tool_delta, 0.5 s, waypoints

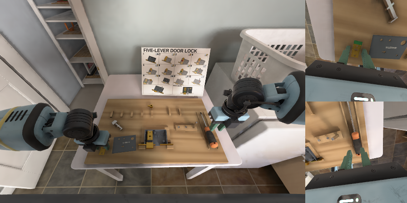R 276 428 230, 0 100 0, 100 0 1, 26. L -228 502 175, 0 100 1, 100 0 -5, 36. Base. Head 0 48. Camera 1277, 0 74 67, 100 0 0

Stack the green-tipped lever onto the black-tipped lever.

L500500507500500500477 B500500500 E500500
